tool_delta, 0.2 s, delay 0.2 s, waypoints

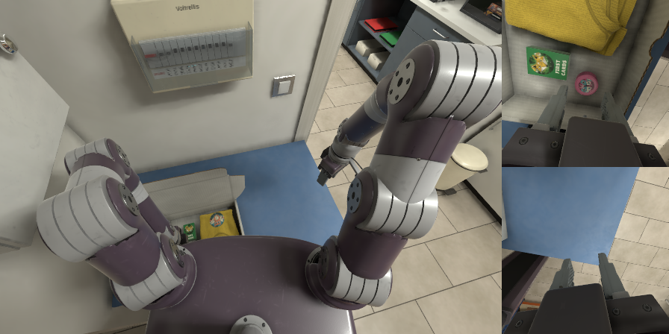R 253 623 349, 0 100 0, 80 0 60, 40. L -261 843 167, -1 100 0, 26 0 -97, 54. Base. Head 0 58. Camera 911, 0 85 53, 100 0 0

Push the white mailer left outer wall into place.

R500500500500500499500 L498488453500501500510 B500500500
